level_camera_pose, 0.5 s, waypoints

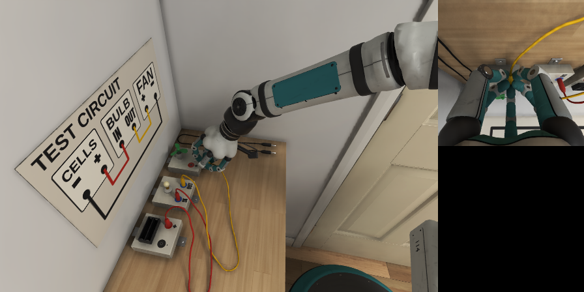R -48 534 452, -46 88 9, -82 -39 -43, 14, tips 0 -18 145, 15 -5 144, 6 7 141, -10 14 144, -9 -4 140. Camera 1452, -1 72 69, 100 1 0
R488634363454588509418461457014t500500500i500500500m500500500r500500500l500500500

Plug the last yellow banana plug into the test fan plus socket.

R486635363453588510418461457000t501507496i489495495m498499499r503496497l501501500
